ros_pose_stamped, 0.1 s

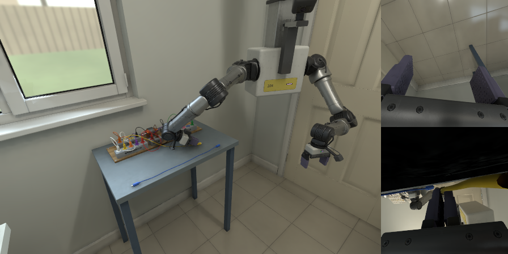R 204 -548 828, -10 84 -53, -99 -11 1, 5. L 448 9 765, 0 0 -100, 0 -100 0, 94. Base. Camera 1133 -692 1371, -90 12 -43, 15 99 -5
right_pose: {position: {x: 0.2037, y: -0.5479, z: 0.8281}, orientation: {x: -0.651, y: 0.585, z: 0.363, w: 0.321}}
right_gripper: {position: 0.0048}
left_pose: {position: {x: 0.4484, y: 0.0090, z: 0.7653}, orientation: {x: -1.000, y: 0.000, z: 0.000, w: 0.000}}
left_gripper: {position: 0.0940}
base: {forward: 0.0000, left: 0.0000, turn_left: 0.000}

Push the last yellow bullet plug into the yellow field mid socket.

right_pose: {position: {x: 0.2002, y: -0.5707, z: 0.8611}, orientation: {x: -0.651, y: 0.585, z: 0.362, w: 0.321}}
right_gripper: {position: 0.0004}
left_pose: {position: {x: 0.4485, y: 0.0083, z: 0.7655}, orientation: {x: -1.000, y: 0.000, z: 0.000, w: 0.000}}
base: {forward: -0.0001, left: -0.0001, turn_left: 0.000}
